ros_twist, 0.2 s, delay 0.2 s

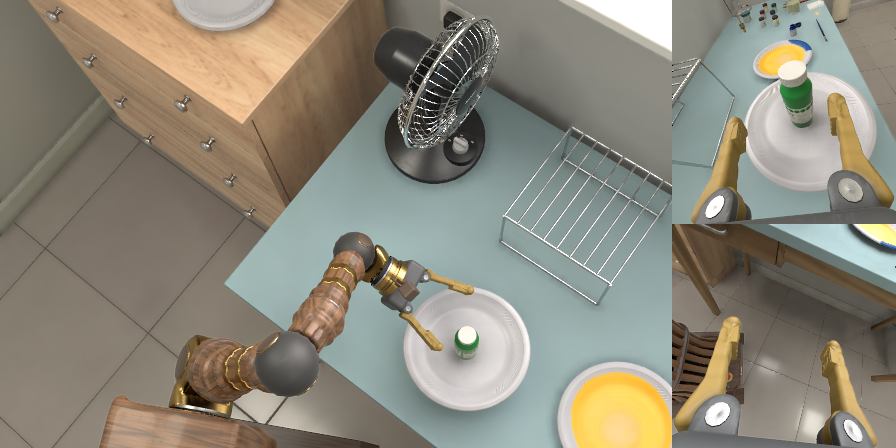R 401 -95 24, 23 78 -58, 96 -28 -1, 100. L 441 399 148, 84 -31 -45, -35 -94 0, 100. Camera 488 36 1611, -18 32 -93, 98 18 -12

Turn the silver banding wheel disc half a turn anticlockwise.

right_twist: {linear: {x: 0.000, y: 0.000, z: 0.000}, angular: {x: 0.00, y: 0.00, z: 0.00}}
right_gripper: {position: 0.100}
left_twist: {linear: {x: 0.012, y: 0.219, z: -0.072}, angular: {x: -0.06, y: -0.18, z: -0.01}}
left_gripper: {position: 0.100}
